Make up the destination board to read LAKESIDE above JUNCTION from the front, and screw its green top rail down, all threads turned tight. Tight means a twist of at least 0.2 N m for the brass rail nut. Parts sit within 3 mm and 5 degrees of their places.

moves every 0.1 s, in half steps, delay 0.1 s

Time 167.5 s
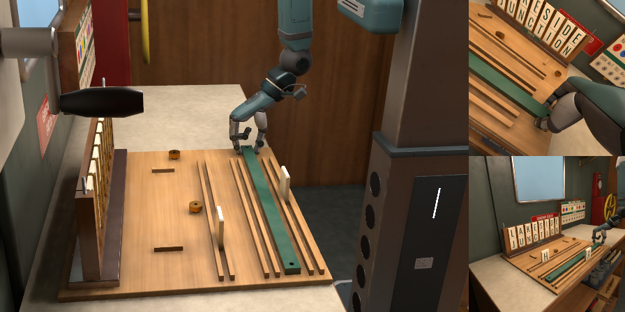C526 R510646556502599486401500486014t515525625i515564626m506544574e536507571

R501502504t501510497i502492497m500500497
R498502521503500500500t501510498i501493498
R494500542508500500500t500510498i501492498m500500497
R491500568513500502500m500500497
R489500586516500502500m500500497
R486500595517500503500
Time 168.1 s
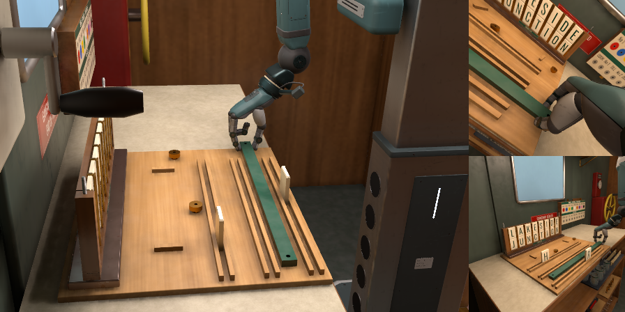C526 R509646563501600491401500486013t516526624i516563626m506544570e535506576

R485500596517500503500m500500497
R486500597518500502500
R488500599518500502500
R486500597517500503500m500500497
R488500593517500503500
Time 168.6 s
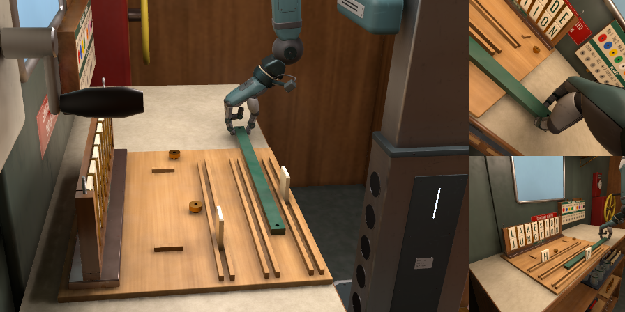C526 R505647590499600508401500486013t515526624i516563626m506544566e532506595

R491500576514500503500
R494500557510500502500t500507499i501493498
R497498531506500500500t500502500i500498500
Rt500499500i500501500m500500501
R501498504t500497500i500503500
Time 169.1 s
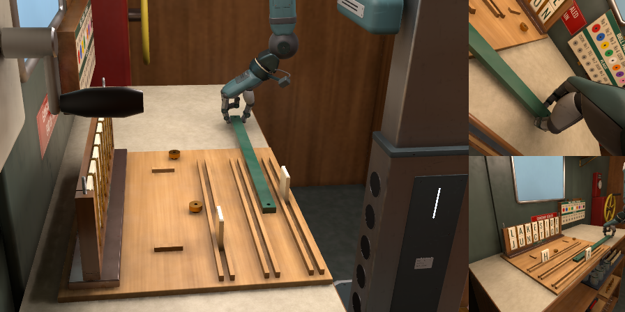C526 R503646604498599517401500486014t515525625i515564626m507544564e533506603

Rt500495500i500505500
Rt500491499i500512499m500499503
Rt500496500i500509500m500498504
R500500500t500499500i500505500m500500506
R500496497m500501506
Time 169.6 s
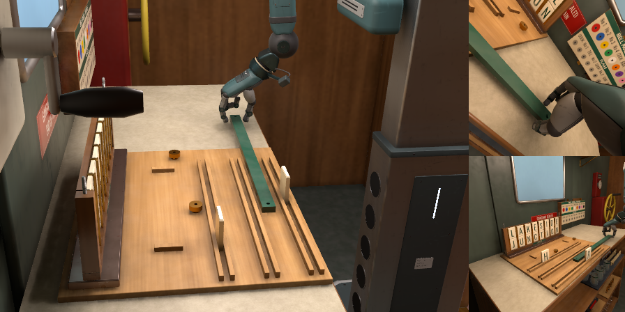C526 R503646605498599517401500486026t515518624i515574625m507543567e533505604

R502482484497500500500m500501505
R505470468494500500500
R509474438490500498500
R514486414483500497500
R514494400480500497500
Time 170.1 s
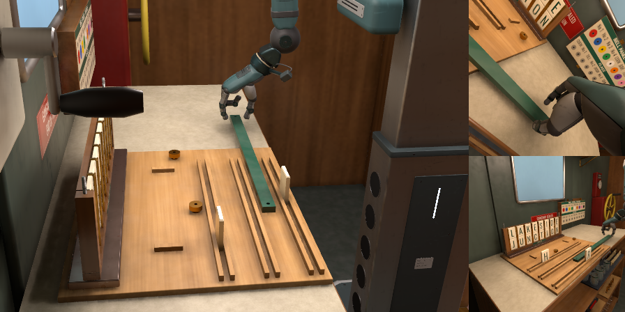C526 R504642598498599513401500486025t515519624i515575626m507543574e534501599

R514498394480500497500
R515500393480500497500
R515502393480500497500
R515500393480500497500
R515500398482500498500
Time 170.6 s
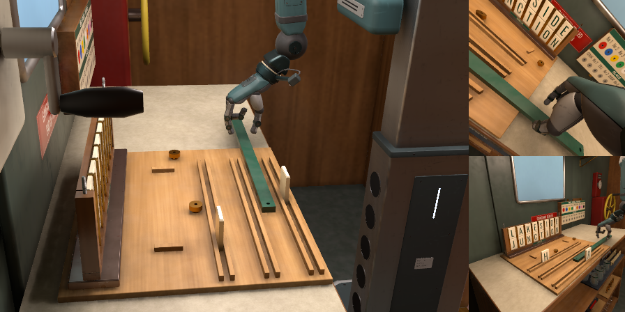C526 R507641572501600496401500486025t515519624i515575626m507543574e535501582

R514500417484500498500
R509500438489500500500
R505502462492500500500
R503504480
R503506492
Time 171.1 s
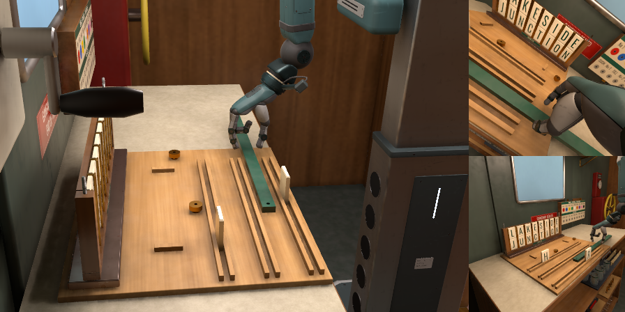C526 R510642553502599484401500486025t515519624i515575626m507543574e538502569

R503506494
R501504496
hold
hold
hold
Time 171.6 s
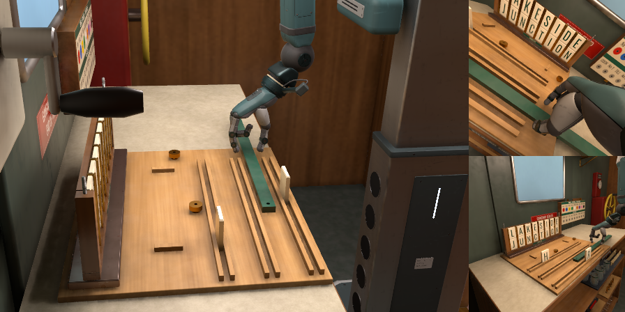C526 R510643551502599484401500486025t515519624i515575626m507543574e538503568

R501508499
R501516499t500505500i500494500
R501520499
R501518499t500505500i500493500
R501512499t500505500i500493500
R500504500500500500500t500504500i500493500
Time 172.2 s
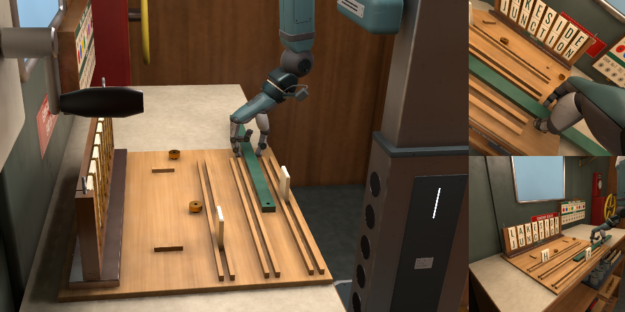C526 R510646551502599483401500486017t515524625i515568626m507543574e537507568

Rt500505500i500493500
Rt500506499i501492499
Rt500501499i501491499
Rt500505499i501493498
R503504500t500509498i501490497m500500498
Rt500511498i501489497m500500497
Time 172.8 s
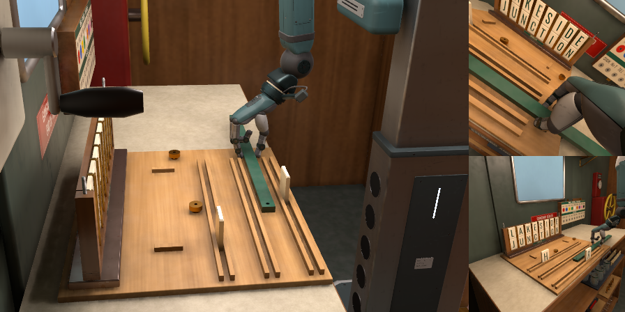C526 R510646551502599483401500486014t515525625i516563626m507544574e537507568

R503500500i501489497m500500497
R503486500t501510498m500500497
R503466500m500500497
R500442500m500500497
R500430500t501507499i501492498m500500497
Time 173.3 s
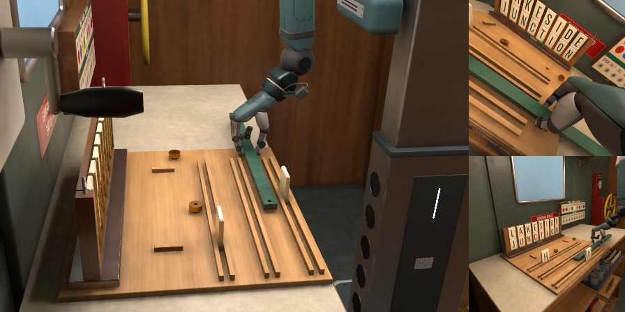C526 R510644551502599483401500486013t515525625i515563626m507544570e538504568

R500424500t501508498i501491497m500500497
R500428500t501509498m500500497
R500444500t501510498i502490497m500500497
R503462500
R501478499m500501498
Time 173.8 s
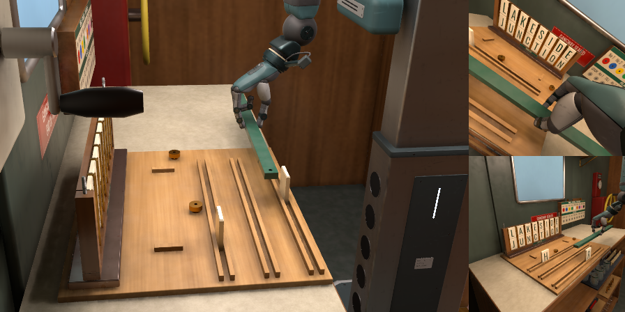C526 R510626551502599483401500486013t515525625i515562626m507544565e545486571

R500488500
R500494500
hold
hold
hold
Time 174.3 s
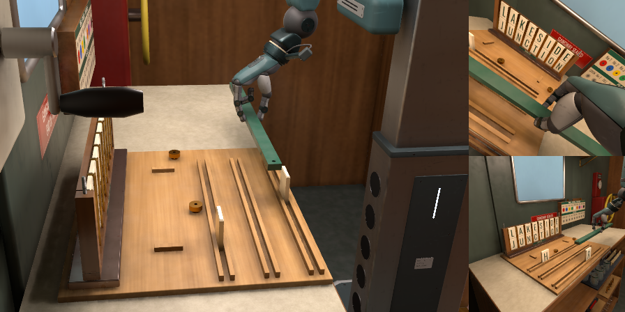C526 R510623551502599483401500486013t515525625i516562626m507545563e546484571

B496500500
B485500500
B470500500
B455500500
B445500500
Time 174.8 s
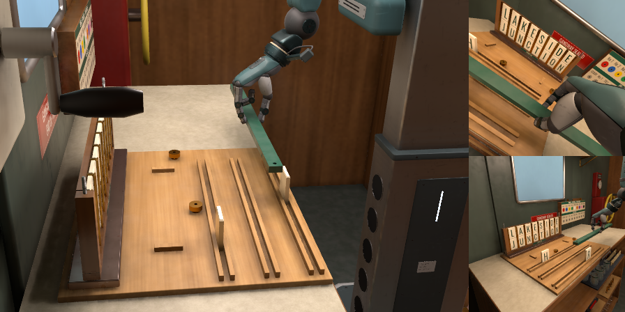C526 R511623546503599483401500486013t515525625i516562626m507545563e547484565

B441500500
B443500500
B449500500
B460500500
B476500500
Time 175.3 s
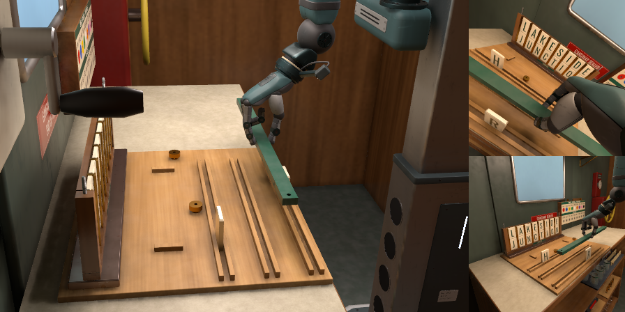C526 R516623515502599484401500486013t515525625i516562626m507545563e552484534

hold
hold
hold
hold
hold
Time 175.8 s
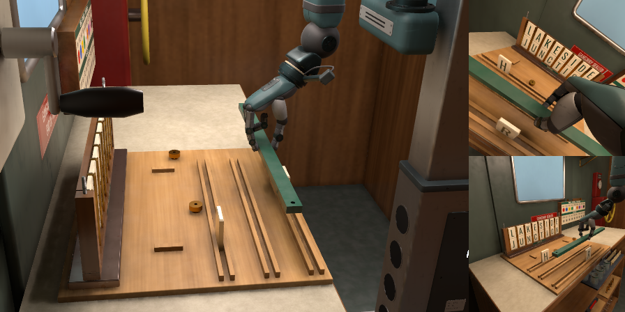C526 R516623512502599483401500486013t515525625i516562626m507545563e552484532

hold
hold
R480488494t502510498
R458476485
R432464480
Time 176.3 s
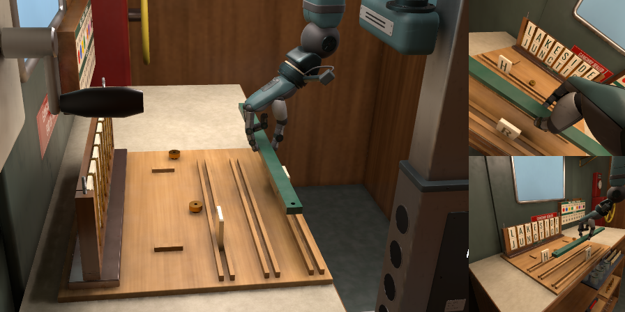C526 R514622511502599483401500486014t515525625i516562626m507545563e553483532

R418458477503498500500
R411452475
R411452472
R411452472
R411452475
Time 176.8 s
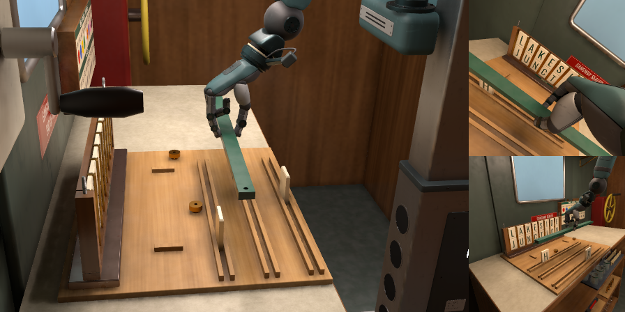C526 R495612505503599485401500485014t516525625i516562626m507545563e555480533

R411452475503498500500
R411452475
R411452472
R411452472
R411452475501498501500
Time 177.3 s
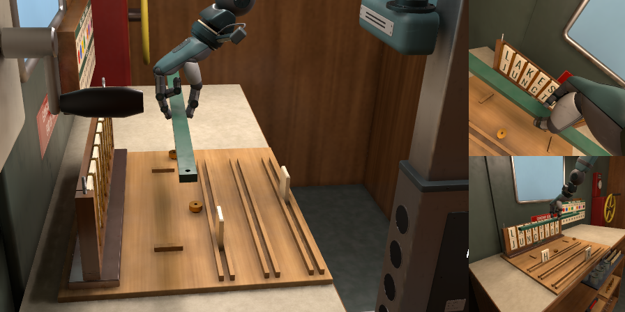C526 R472600498503599486401501484014t516525625i516562626m507545563e553482533

R411456475
R408466475
R408478478
R415494485500502500500
R428506489
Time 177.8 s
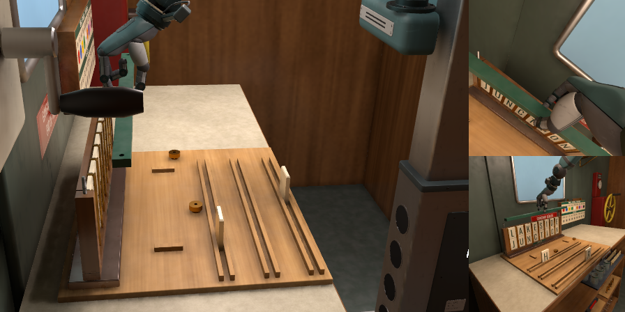C526 R449591491504599488401502483014t516525625i516562626m507545563e547495532

R448516492
R465522495
R482524498
R493524499
R500516500
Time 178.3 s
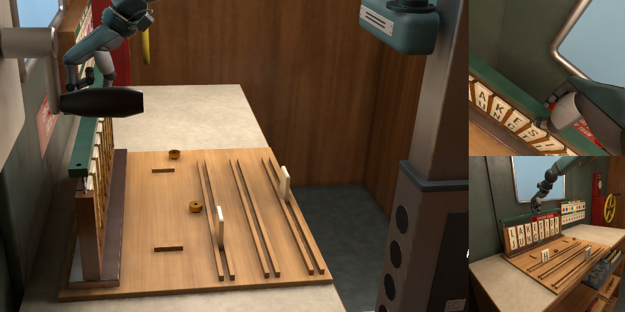C526 R436596490504599488401502484014t516525625i516562626m507545563e541514531

R500506500499500501500
hold
hold
hold
R506500500
R510500502
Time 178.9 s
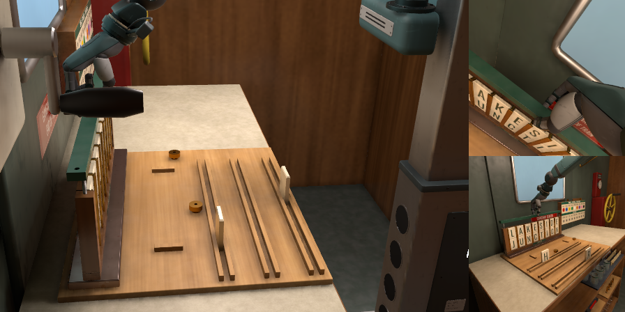C526 R436598489503599488401501484014t516525625i516562626m507545563e541515531

R511498503
R510498502
R508500500
R508498500
R504498501
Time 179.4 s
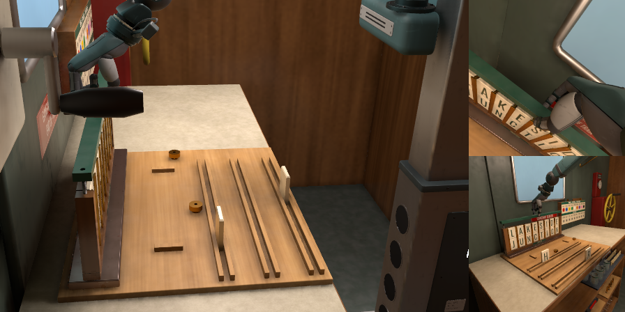C526 R438598490503599487401501484014t516525625i516562626m507545563e541511531

R500498500
R497500500
hold
hold
hold
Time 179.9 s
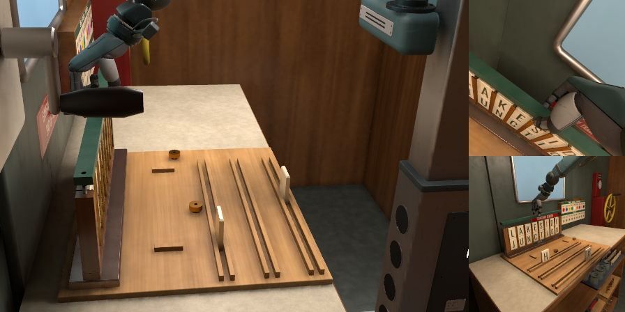C526 R438598490503599488401501484014t516525625i516562626m507545563e541511531

R500498500
Rt500511498
R500502500497502503500
R500504500497502506500
R501510501
R501514501
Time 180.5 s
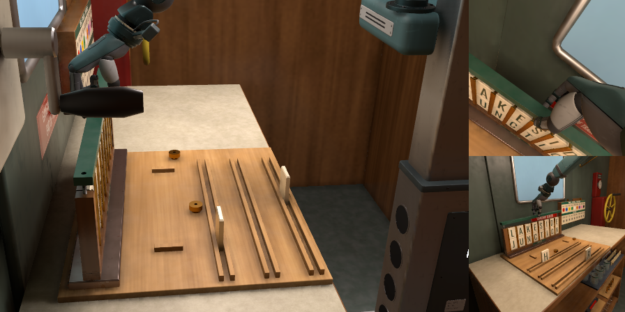C526 R438599490501599486401499485013t516525625i516562626m507545563e541511531

R499514501
R496506499
R496502499
R496500499
R499500501
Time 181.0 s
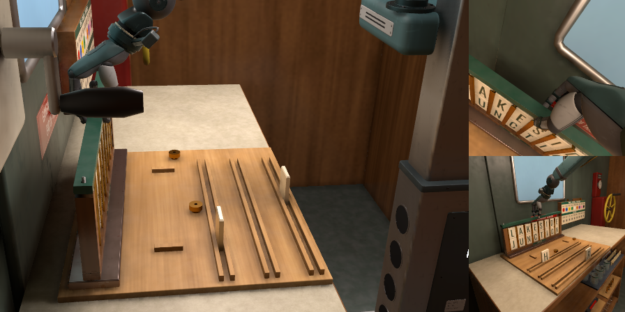C526 R437601490501599486401499485013t516525625i516562626m507545563e541514531

R500500500
R501502501
R501504501
hold
R501502499
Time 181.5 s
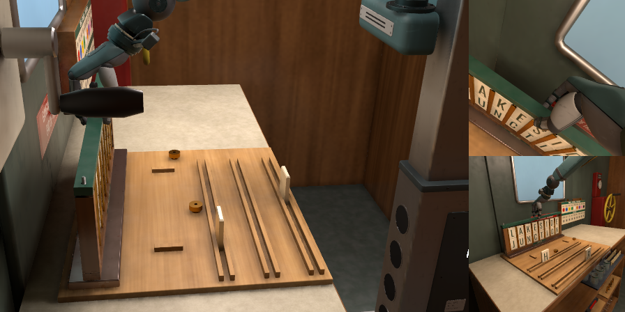C526 R437602490501599486401499485014t515525625i516562626m507545563e541514531

hold
hold
hold
R501508501
R503518500t501508498i501493498
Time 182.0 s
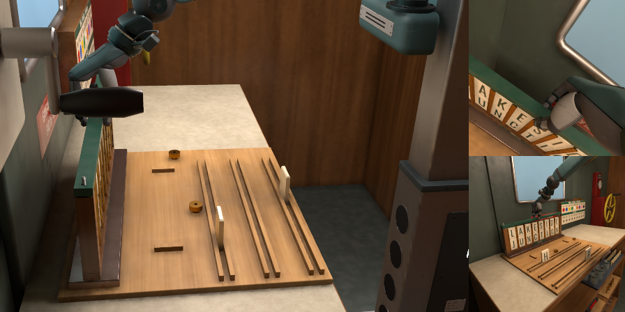C526 R437603490501599486401499485013t515525625i516562626m507545563e541514531

Rt500503499i500498499
Rt500499500i500501500
Rt500497500i500503500
Rt500495500i500504500
Rt500490499i500513499m500498503
